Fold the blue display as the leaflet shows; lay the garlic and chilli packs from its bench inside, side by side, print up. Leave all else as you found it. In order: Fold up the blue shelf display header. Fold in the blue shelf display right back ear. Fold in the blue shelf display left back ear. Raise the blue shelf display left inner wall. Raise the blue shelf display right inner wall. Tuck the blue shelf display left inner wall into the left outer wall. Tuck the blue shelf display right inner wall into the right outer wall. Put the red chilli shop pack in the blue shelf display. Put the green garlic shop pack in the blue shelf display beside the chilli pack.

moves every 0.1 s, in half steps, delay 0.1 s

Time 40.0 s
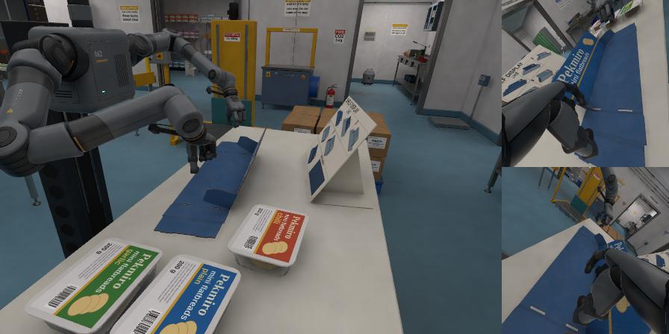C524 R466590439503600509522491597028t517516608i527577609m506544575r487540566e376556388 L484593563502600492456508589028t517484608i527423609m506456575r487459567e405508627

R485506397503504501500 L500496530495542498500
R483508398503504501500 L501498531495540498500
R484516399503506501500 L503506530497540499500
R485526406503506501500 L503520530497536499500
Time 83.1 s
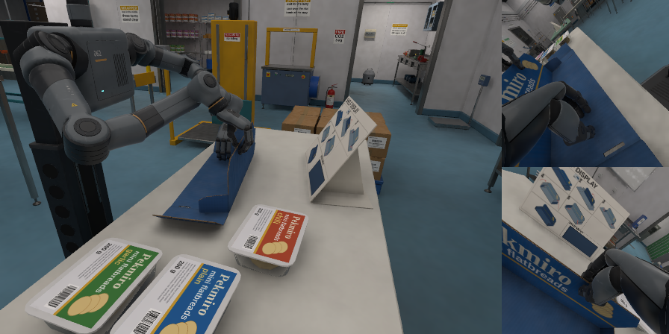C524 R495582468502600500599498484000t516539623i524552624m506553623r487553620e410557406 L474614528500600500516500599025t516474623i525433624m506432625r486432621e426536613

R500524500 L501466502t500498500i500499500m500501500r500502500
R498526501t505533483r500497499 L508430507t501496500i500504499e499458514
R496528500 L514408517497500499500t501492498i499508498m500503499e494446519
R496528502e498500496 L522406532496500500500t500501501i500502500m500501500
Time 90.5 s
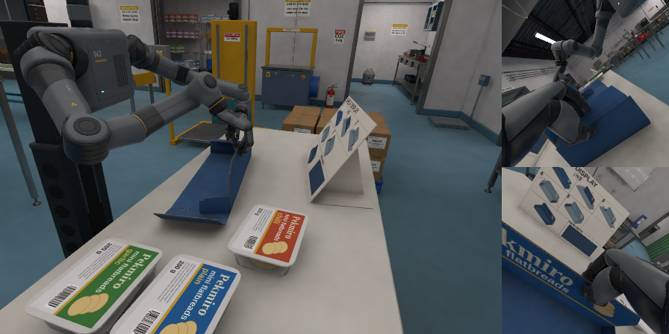C524 R495583467502600499599498484000t513540622i524552624m506554623r487555621e411556405 L481600539493584447512554584027t517475623i525432625m506431624r485431621e416544616

L496516493520498498500t500499500i500501500m500500501r500504500
L498520492519498497500t501494499i500503499m500501500r501506500
L500522491519500497500t501492499
L499524489520500498500t501494499
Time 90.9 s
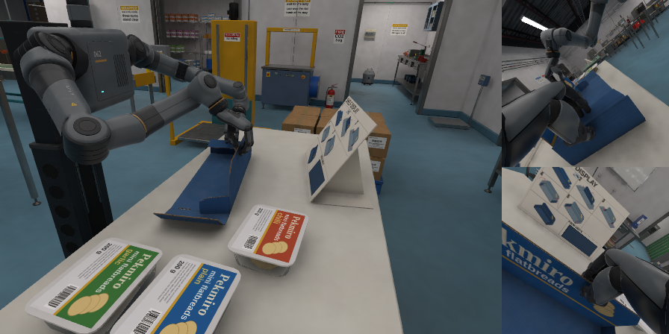C524 R495583467502600499599498484000t513540622i524552624m506554624r487555621e411556405 L481602538495591459512542590026t516475623i525433624m506432624r486436621e416541618

L501526488522500499500
L501524488522500499500
L501524488521500498500t501493499
L500528491521500498500
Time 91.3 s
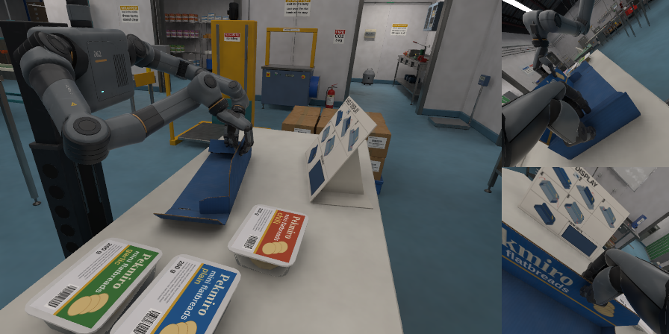C524 R495583467502600499599498484000t513540622i524552624m506554624r487555621e411556405 L480605537497596472512528595027t516476623i525434624m506432624r486436621e418539617

L501530493522500499500
L502530495521500500500t501491499
L502528495520500498500t501490498i500501500
L501528497518500499500t501489498i500502500
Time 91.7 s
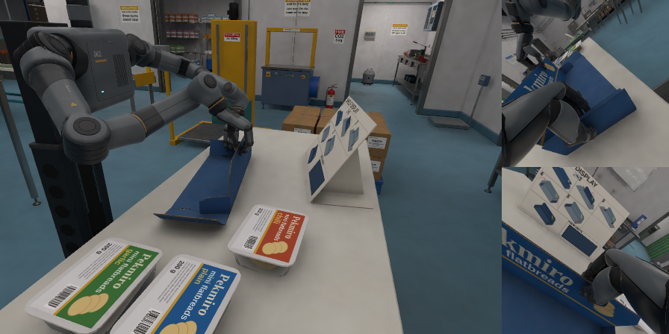C524 R495583467502600499599498484000t513540622i524552624m506554624r487555621e411556405 L480610537499599490513510599027t516477624i525434624m506432624r486436621e421537616

L502526499515500499500t502488498m500501500e514494492
L502524504513500500500t502488498i500503500r500502499
L503516505509500500500t502487497i500503499
L502510504t502487497i500505499m500502499
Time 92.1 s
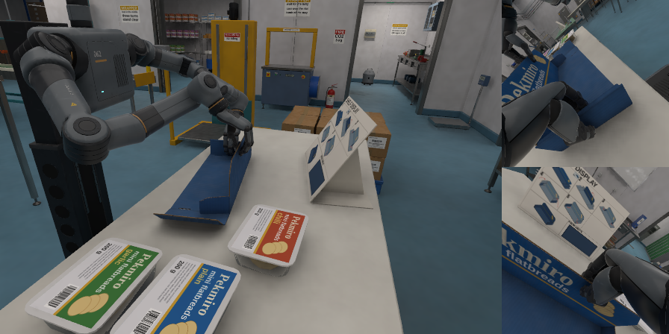C524 R495583467502600499599498484000t513540622i524552624m506554624r487555621e411556405 L480612538500600499513501599023t516474623i525435624m506433624r486436621e423535615

L502508504t502486497i500506499m500503499
L503508505501500502500i499507498
L503506505496500502500t502485496
L503504505490500503500t502484496i499508498m500503499
L504502507484500504500t502483495i499509498m500504499
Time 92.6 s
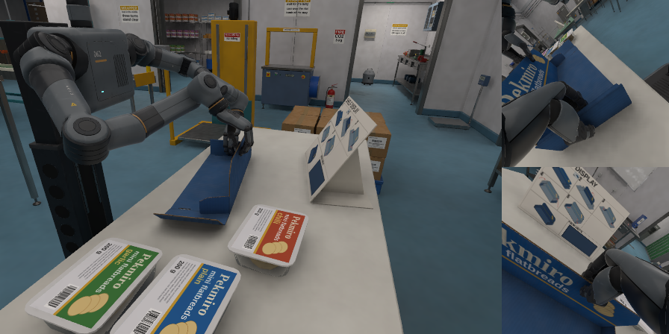C524 R495583467502600500599498484000t513540622i524552624m506554623r487555621e411556405 L480612538500600497513503599022t516472623i525435624m506434624r486436620e423536616

L504500507480500504500t502482495i499510497r500503499
L503498505477500503500t502482495i499511497m500504499r500504499
L503498505477500503500t503481495i499512497m500505499
L503498505477500503500t503480494i499512496
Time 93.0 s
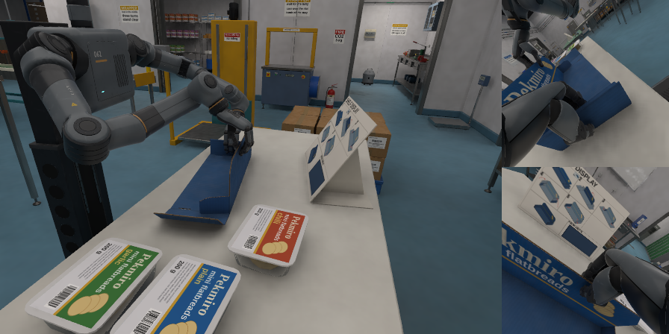C524 R495583467502600499599498484000t513540622i524552624m506554623r487555621e411556405 L480612539498598482513518598019t516470623i525436624m506435624r486436621e420538617

L502498504475500504500t503479493i499513496m500505498r500505499
L503500501481500503500t503478493m500505498
L504500500489500501500t503477492
L504500498t504476492i499513495m500505498r500506498
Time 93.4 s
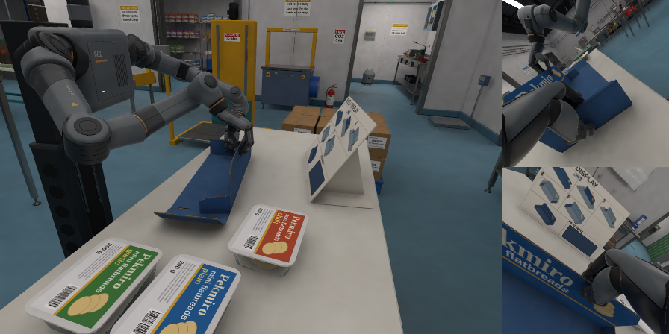C524 R495583467502600499599498484000t513540622i524552624m506554624r487555621e411556405 L480611539496595468512532594018t516470623i525436625m506435624r486436621e418542616

hold
Lt504475491i499515495m500506498
Lt504474490
Lt504473489i499515494m500506497r500507498
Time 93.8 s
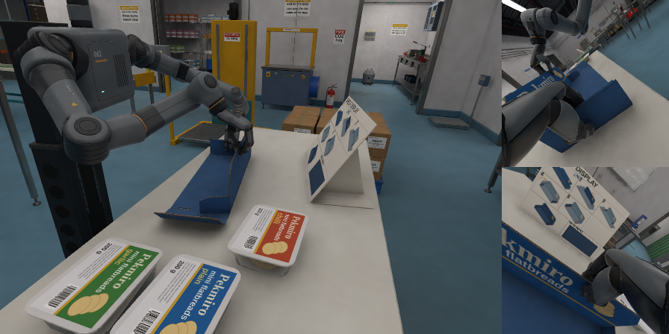C524 R495583467502600499599498484000t513540622i524552624m506554623r487555621e411556405 L480611539496595468512533594017t516470623i525436625m506436624r486436621e418542616

L504500495506500499500
L502502492520500498500t504471489i499517494m500507497
L501504490530500497500t505470488i499517494
L504506491532498496500
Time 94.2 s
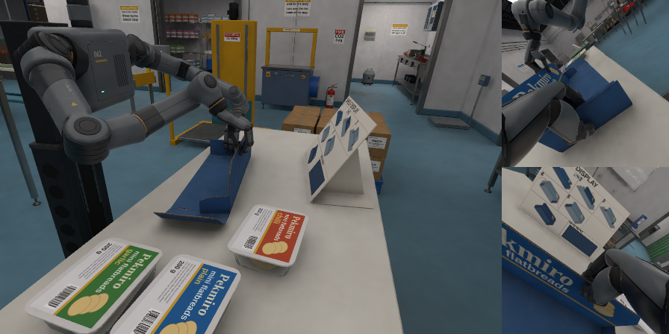C524 R495583467502600499599498484000t513540622i524552624m506554624r487555621e411556405 L480611539497597477513523596017t516470623i525437624m506437623r486437621e419540616

L504510491532498496500t505467486i499516494e522472495
L502514492534500495500e523476492
L503516494534500495500t505465485m500504499
L504516495532498496500
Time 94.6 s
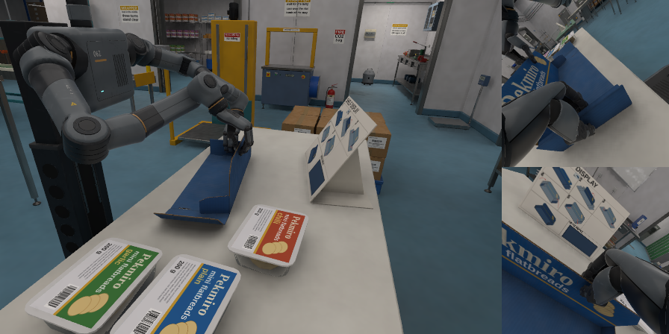C524 R495583467503600499599497484000t513540622i524553624m506554624r487555621e411556405 L480612538500600500513500599017t516473624i525440623m506438622r486440620e423534616

R500526504 L505516497524498498500i499512496r500502500
hold
L506516503506500499500
L506516503506500499500
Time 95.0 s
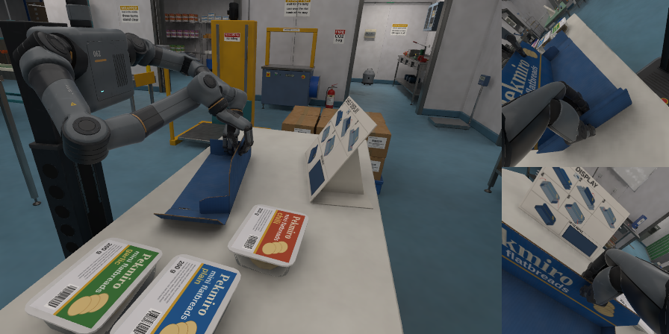C524 R495583467503600500599497484000t513540622i524553624m506554624r487555621e411556405 L480612538501599511513489599018t516474624i525441622m506438622r486441620e426533614

hold
hold
L506514506492500502500
L505512509480500504500t505462483i499510497m500503499
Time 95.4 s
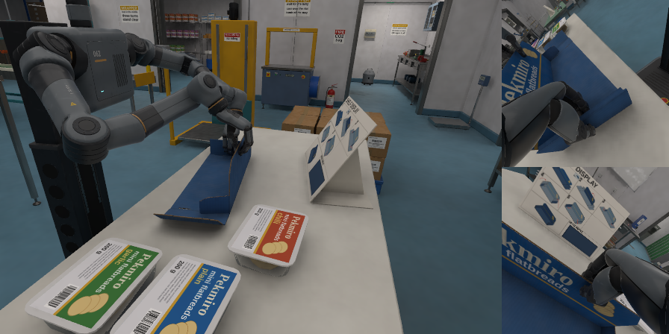C524 R495583467503600500599497484000t513540622i524553624m506554624r487555621e411556405 L480612538501600507513492599018t516474624i525441622m506438622r486440620e425534614

L505508509473500505500
L505506509471500505500
L506504506471500505500i499513496m500504499r500505498
L505502504471500505500
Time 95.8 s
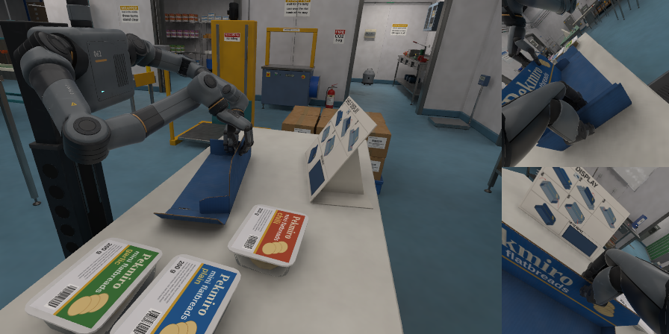C524 R495583467502600500599498484000t513540622i524552624m506554624r487555621e411556405 L480612539498599485513515598017t516470623i525437624m506436623r486437621e421536617

L504502503469500505500t505467486i499516495m500506498
L504500503469500505500
L504498503466500505500
L504498500468500504500
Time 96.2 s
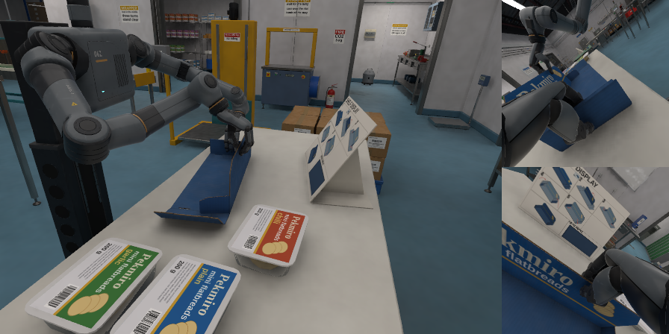C524 R495583467502600499599498484000t513540622i524553624m506554624r487555621e411556405 L480611540495593463512537592012t516467622i525439624m506437624r486438621e417542616

L503498496479500502500
L503496494t505472488i499514494m500505498r500507497
hold
Lr500506498
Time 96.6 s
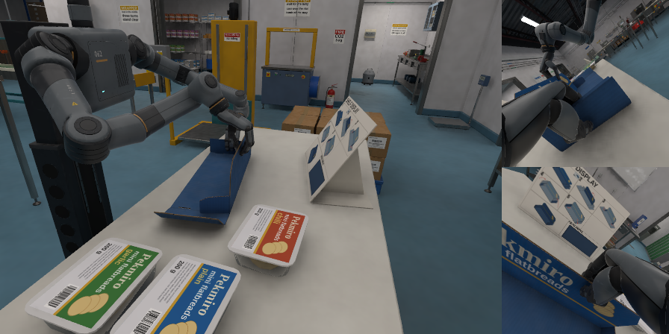C524 R496583467502600499599498484000t513540622i524553624m506554624r487555621e411556405 L481611541494589455512545589007t516464622i525442623m506440623r486440620e416545615

Lt504474488i499510496m500502499
hold
L501498490500500500500r500505498
L502498487512500498500r500506498e509480504
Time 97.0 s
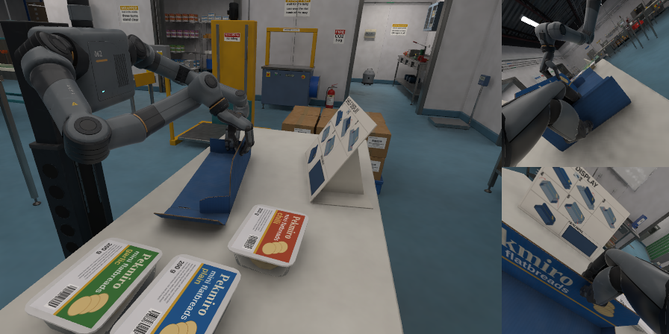C524 R496583467502600499599498484000t513540622i524553624m506554624r487555621e411556405 L481611541494589456512545589006t517464621i525442623m506441622r486441620e417545615

L500498484523500497500
L502498483529500495500
L501500481532500496500
L501502481532500496500
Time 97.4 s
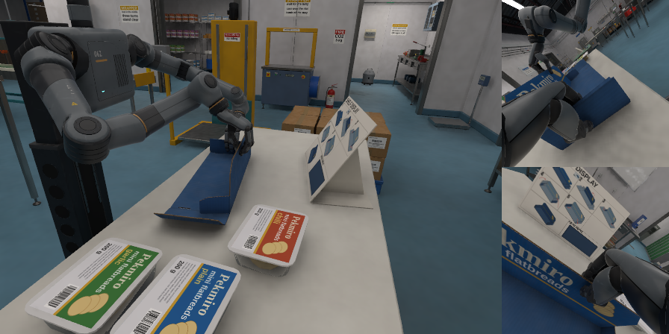C524 R495583467502600499599498484000t513540622i524552624m506554624r487555621e411556405 L480612540497597476513524596005t516464622i524443623m506442622r486442619e419538617

L501504481532500496500
L502506483532498496500i500508497m500501499r500503499
L504508482532498496500
L504510482532500496500i500507497r500502500
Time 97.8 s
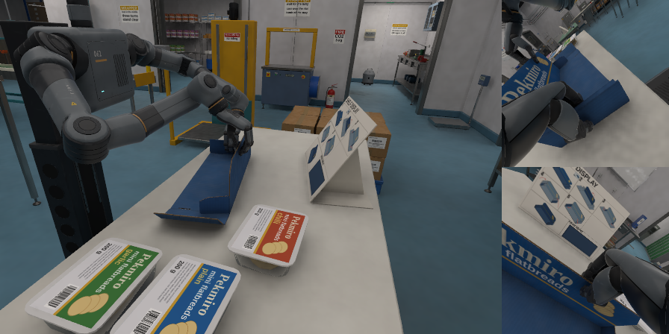C524 R495583467502600499599498484000t513540622i524552624m506554624r487555621e411556405 L480612540499600497512503599005t516464622i524444622m506442621r487444619e422535616

L502510483529500495500t504473487e525490484
L503510485519500497500r500501500
Li499509496r500497501
hold
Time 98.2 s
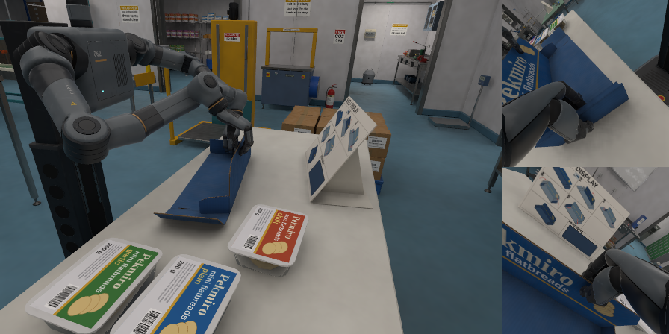C524 R495583467502600499599497484000t513540622i524553624m506554624r487555621e411556405 L480613540502599514512486598005t517465622i524445621m506443621r487444619e426532614

Li499508497
Lr500501500
hold
Lt503479492i500506498
Lt501492498i500502499r500499500
Lt500501500i500499500m500499500r500498500
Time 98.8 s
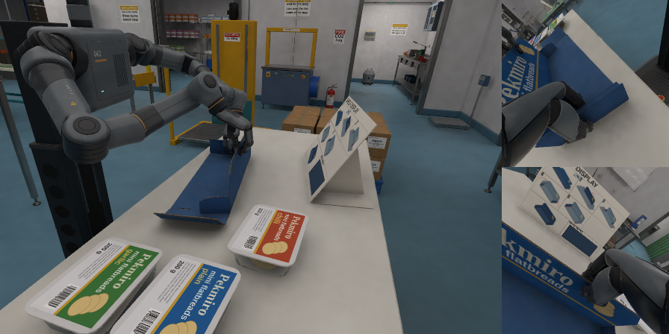C524 R495583467502600499599497484000t513540622i524552624m506554624r487555621e410556405 L480613539502599514512486598006t517466622i524446621m506443621r487443620e426532614

Lt500501500m500498500r500497500
Lt500500499i500497500m500497500r500497500
Lt500498499i500497500m500497500r500496500
R498526505 L504504498t500502499i501493501m500494501r499493501
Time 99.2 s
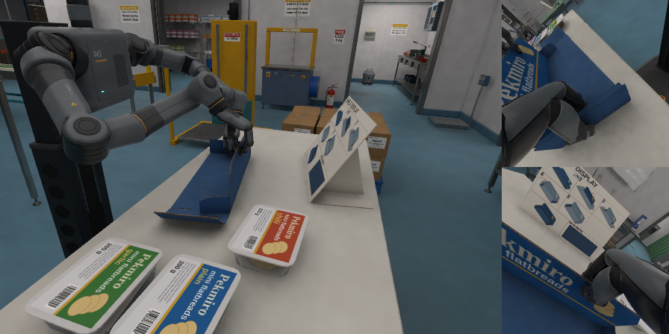C524 R495583467502600500599498484000t513540622i524552624m506554624r487555621e410556405 L480613538502599514513486598013t517472623i524444621m506441621r486440620e427533613

Lt500503500i501492502m500494502r499492501
Lt500503501i501492503m500494503
L503502501t500502501i501494502m500496502
Li500496502m500497502
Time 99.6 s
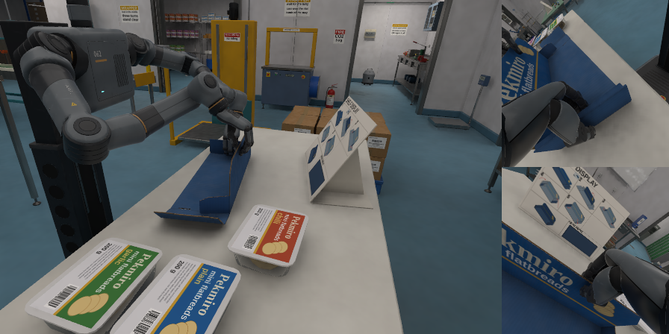C524 R495583467502600500599498484000t513540622i524552624m506554624r487555621e411556405 L480614538502599514513486598025t517476623i525435624m506434623r486432621e427533613

Li500497501m500498501r500499500
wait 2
L504502503494500501500t500499500
L505502504489500501500
L506504506488500502500
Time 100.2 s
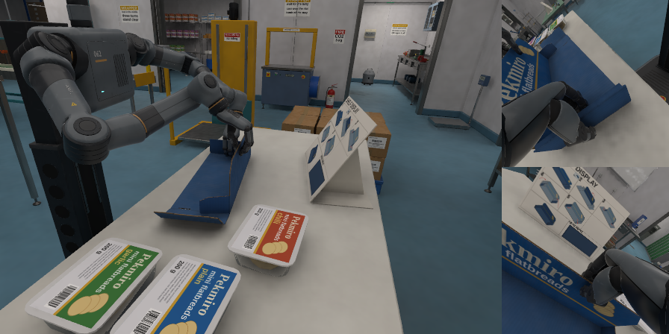C524 R495583467502600500599498484000t513540622i524552624m506554624r487555621e411556405 L480613538502599511513489599028t517476623i525431625m506431625r485431621e426533614

L504504507486500503500
R498526505 L506504506488500502500
L505504504489500501500
L504502503
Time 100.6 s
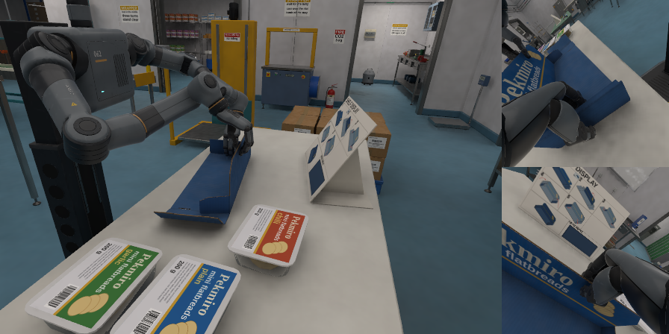C524 R495583467502600500599498484000t513540622i524552624m506554624r487555621e411556405 L481614539500600502513498599028t517475623i525431625m506431625r485431621e424534615

L504502503
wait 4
L503504501
hold
hold
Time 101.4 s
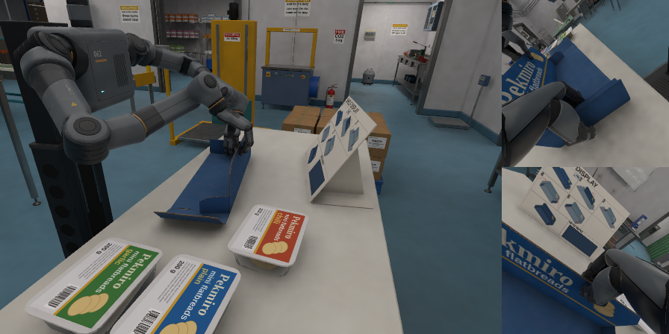C524 R495583467502600500599498484000t513540622i524552624m506554624r487555621e411556405 L480614539500600500513500599028t517475623i525431625m506431625r485431621e424534615

hold
Lt500495500i499506500m500505500r500505500
L503502501498502501500
Li499506500m500505500r500505500
Lt500496500i499506500m500505500r500505500
Lt500496500i499506500m500505500r500505500
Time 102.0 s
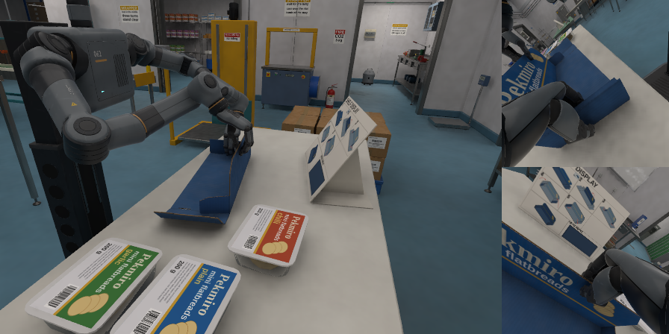C524 R495583467502600500599498484000t513540622i524552624m506554624r487555621e411556405 L480614539500600499513501599017t517471623i525437625m506436625r486436621e424534615

L503502501498500501500t500496500i499506500m500505500r500505500
L504498503490500503500t500501500i499507500m500505500r500505500
L505496504480500504500i499507500m500505500r500505500
L503496505472500504500m500505500r500505500
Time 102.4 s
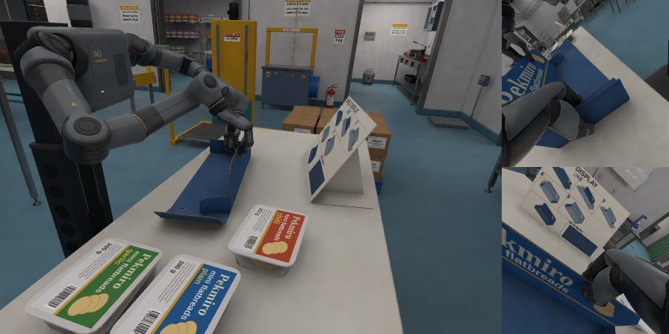C524 R495583467502600500599498484000t513540622i524552624m506554624r487555621e411556405 L480613539499600496513504599010t517470624i524444625m506442625r486441621e423534615

L503498505472500504500i500503499m500505500r500505500
L505500504483500502500t501485496i499510496m500503498r501508500
Lt503472490i499517492m500505496
Lt505462483i498521489m500507495
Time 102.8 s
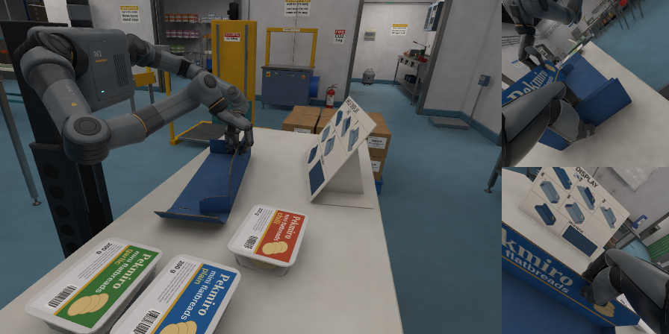C524 R495583467502600500599498484000t513540622i524553624m506554624r487555621e411556405 L480612539497598479513521597006t517471624i524449625m506448624r487448622e420538616

Lr501507497
Lt505462483i498521490m500507497r501508496
hold
Lt503472490i499517493m500506498r501507497
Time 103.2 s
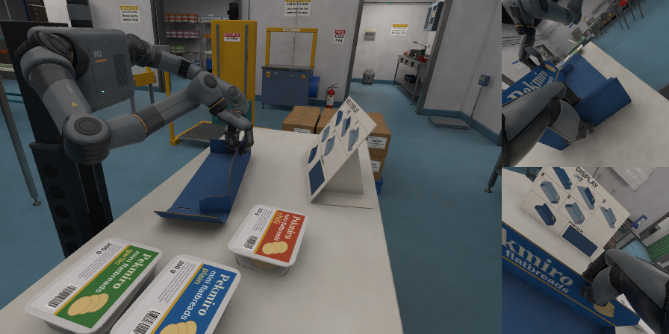C524 R495583467502600500599498484000t513540622i524553624m506554624r487555621e411556405 L480613540498598479513521597004t516469623i524449625m506448623r487448622e420537616

Lt501490498i500506498m500502499r500502499
Lt500500499i500499500m500499500r500499500
Lt500500499i500495501m500498500r500498500
Lt500501499m500497499r500498500
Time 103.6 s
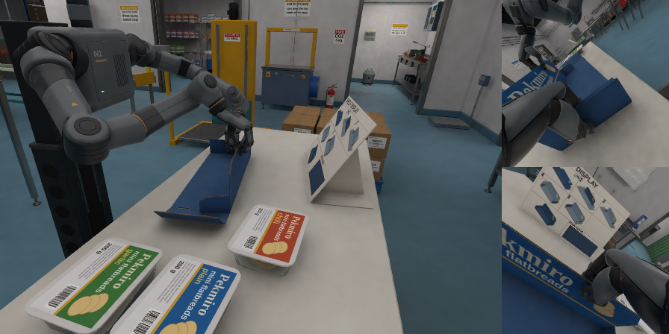C524 R495583467502600500599498484000t513540622i524553624m506554624r487555621e411556405 L480612539498598480513521597006t516471624i524448625m506448624r487448622e420537616

Lt500501500i500497500m500497500r500497500
Lt500504500i501492499m500492500r499493500
Lt500506500i502483497m500490501r499491499
Lt500505500i501489497m500491501r499487500
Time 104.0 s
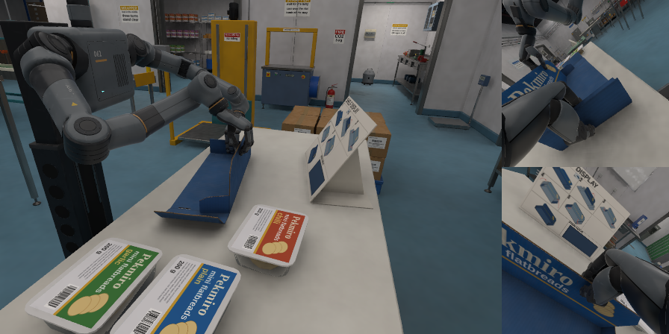C524 R495583467502600500599498484000t513540622i524552624m506554624r487555621e411556405 L481612539498598479513521597012t516473623i524446626m506444623r487444622e420537616

L503502501t500501500i501491499m500494501r499492499
Lt500497500i500498501
Lt501496500
hold
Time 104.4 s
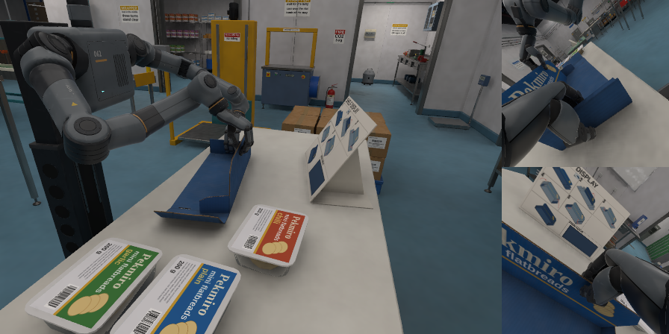C524 R495583467502600500599498484000t513540622i524553624m506554624r487555621e411556405 L481612540498598479513521597025t516476623i525433624m506434624r486433621e420537616

L503500501503500501500t500498500
L502498504507500501500
L503496505509500500500
L505498504509500500500
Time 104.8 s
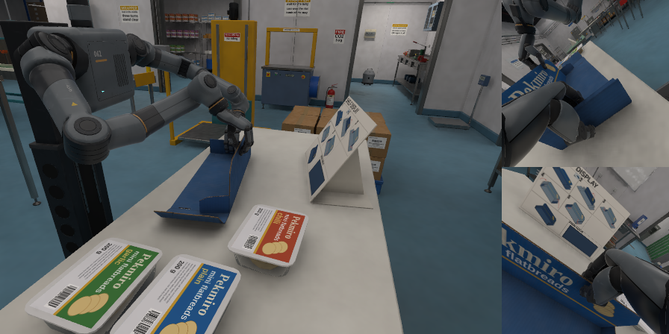C524 R495583467502600500599498484000t513540622i524552624m506554624r487555621e411556405 L480612540497598482513518598023t517473623i525433624m506434624r486433621e421536617

L504500503506500499500
hold
hold
L504502500
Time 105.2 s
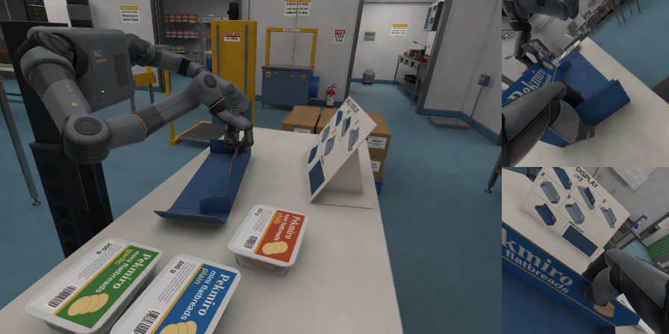C524 R495583467502600500599498484000t513540622i524552624m506554624r487555621e411556405 L481611541498599486513514598023t517473623i525433624m506434624r486433621e421535617

L504500500
L504492498506500499500
L503482496512500498500e508474502
L503466494518498499500
L504454495520498498500
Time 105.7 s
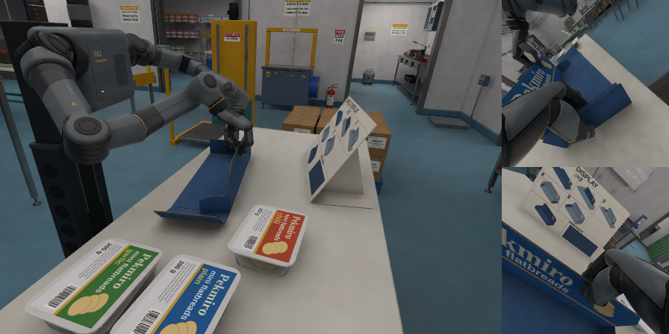C524 R495583467502600500599498484000t513540622i524552624m506554624r487555621e411556405 L481607541499600494513506599023t517473623i525433624m506434624r486433621e422531617

L503446505513500500500
L503446514
L506476519
L505512518
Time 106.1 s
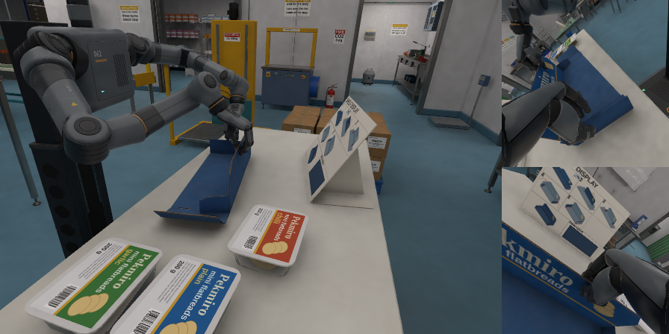C524 R495583467502600500599498484000t513540622i524553624m506554624r487555621e411556405 L481597542500600500513500599023t517473623i525433624m506434624r486433621e422525619

L506528511
L505528504
L505524504
Lm500498503
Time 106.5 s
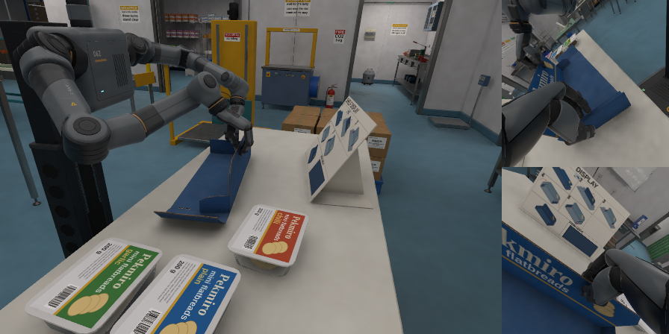C524 R495583467503600500599497484000t514540622i524553624m506554624r487555621e411556405 L481600543500600499513501599022t517473623i525433624m506436622r486433621e421526619

hold
Lm500496504
hold
Rt505520492i499488495m500495498r500497499 L506518506t500502500i500499500m500493505r500499500
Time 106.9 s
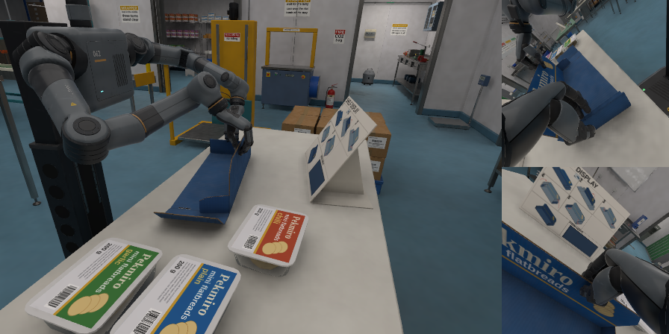C524 R495583467503600500599497484000t514540622i524553624m506554624r487555621e411556405 L481600543500600499513501599022t517473623i525433624m506436622r486433621e421526619

R501524502t501503499i500498499m500499500r500499500 L505510504m500492505
Rt500499500i500501500m500501500r500501500 L505504504t500501500
R501522502t500499500i500501500m500501500r500502500 L504498500m500491504r500499500
R501514502t500498500i500502500m500502500r500502500 L503492496m500492504
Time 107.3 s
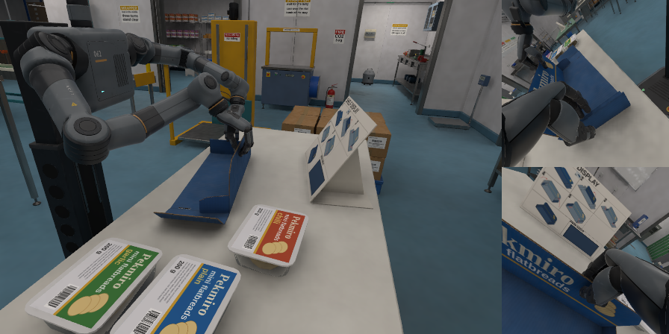C524 R495585468501600500599499484001t513538622i524555625m506555624r487556621e410557405 L481599544500600499513501599027t516475623i525432624m506430626r486432621e421526619

Rt500498500i500502500m500503500r500503500 L502486495m500498500
R497496499t500496500i500505500m500505500r500505500 L499482494m500504498
R497486499t502492500i501509500m500508500r499508500 L497484486m500505497
R500470500t503492501i501508500 L495488471
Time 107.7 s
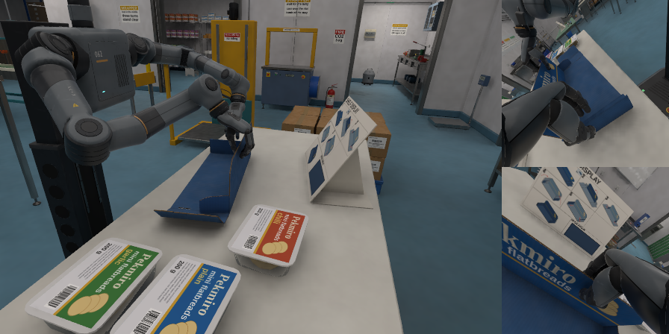C524 R495584468501600500599499484009t514534622i525559624m506560624r486561621e411556405 L481596542500600500513500599027t517474623i525432624m506430625r486432621e421525619

R500446500 L494492447e518502488
R495432491500494500500t502500501i500501500m500500501r500499500 L490496428
R484434470500482500500i500499500 L487500418
R470448445502470499500 L486506424
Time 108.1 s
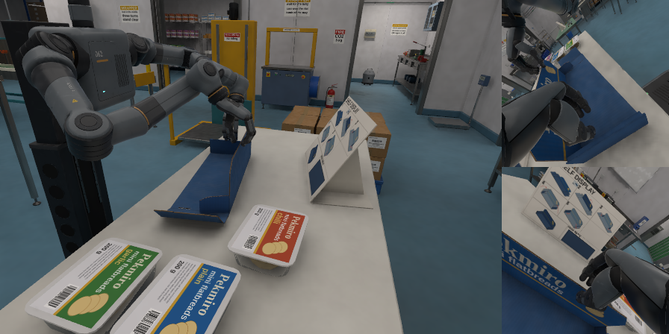C524 R494573467501600500599499488018t516529624i525564624m506564625r486564621e412554404 L480595531499600500513500599026t517474623i525432624m506432625r486432621e425526616

R459470429502458499500 L487510434
R453486421502452499500 L487516446
R453492418504452498500 L488518452
R453494418504450498500 L490518453499500498500
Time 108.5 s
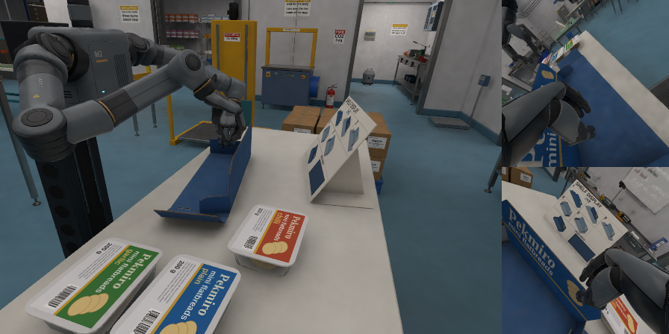C524 R485567451502600501598498519016t517531624i525563624m506563625r486563621e398548390 L477598517499600500513500599026t517474623i525432624m506432625r486432621e431531610

R453494421502450499500 L490518453
R453492418502450499500 L490520453e520514473
R453492418502452499500 L490518453
R455496417504452498500 L491518455
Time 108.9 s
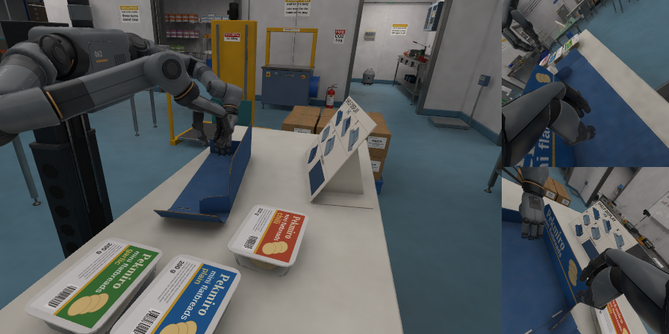C524 R475565434503600503585496553016t517531624i525563624m506563625r486563621e378539380 L475602507499600500513500599026t517474623i525432624m506432625r486432621e435535605

R460506417504450500500 L491520459
R465518414506450499500 L494522467
R473536412507452496500 L496524480
R481552410509454495500 L499524489
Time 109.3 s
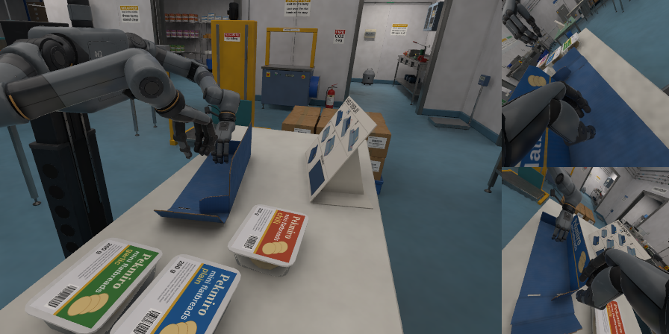C524 R467567416504600508560491580016t517531624i525563624m506563625r486563621e367537378 L474606499500600500513500599026t517474623i525432624m506432625r486432621e438539599

R485564410510454497500 L498524496
R489568413510456497500 L500524500
R489572417510458497500 L500524500
R490576428510462497500 L500522500
